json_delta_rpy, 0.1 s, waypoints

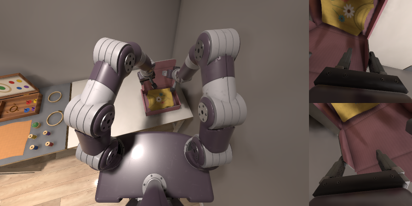R 555 -109 1028, 68 16 -71, -3 98 19, 91. L 511 56 1006, 29 10 -95, -35 94 -1, 50. Base. Head 0 62. Camera 8 0 1647, 47 0 -88, 0 -100 0

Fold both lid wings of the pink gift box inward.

{"right": {"position": {"x": 0.1, "y": -4.3, "z": 0.0}, "rotation": {"roll": -0.4, "pitch": 0.1, "yaw": 0.4}}, "left": {"position": {"x": -1.0, "y": 0.1, "z": 0.1}, "rotation": {"roll": 0.0, "pitch": 0.1, "yaw": -6.0}}, "base": {"forward": -0.1, "left": 0.4, "turn_left": 0.0}, "head": {"pan": 0.0, "tilt": -0.2}}
